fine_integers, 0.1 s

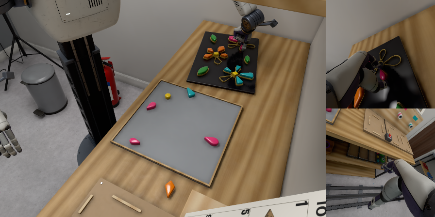R 190 -370 85, 0 0 -100, 100 0 0, 96, tips 15 -12 123, 21 106 124, 4 106 125, -13 107 122, -28 104 102. L 239 725 32, 1 1 -100, 77 -64 0, 22, tips 15 -21 125, 15 -70 125, 7 -45 63, -10 -42 56, -22 -42 51. Base. Camera 876 -247 724, -56 40 -73, 60 80 -2
18986,-37008,8493,-22216,-22213,-4,9600,1495,-1204,12306,2111,10566,12424,395,10634,12532,-1254,10670,12162,-2815,10437,10222,23934,72512,3233,-28380,-13341,-130,2163,1454,-2070,12452,1511,-6975,12496,672,-4491,6270,-976,-4231,5592,-2209,-4194,5051,0,0,0

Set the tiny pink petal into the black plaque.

19004,-36978,8513,-22220,-22216,-3,9600,1492,-1200,12307,2112,10562,12425,393,10631,12533,-1256,10666,12164,-2815,10434,10224,23923,72547,3162,-28387,-13349,-128,2719,1461,-1785,12452,1511,-7678,12548,672,-4331,6990,-975,-3971,6053,-2161,-4036,5507,-10,16,1
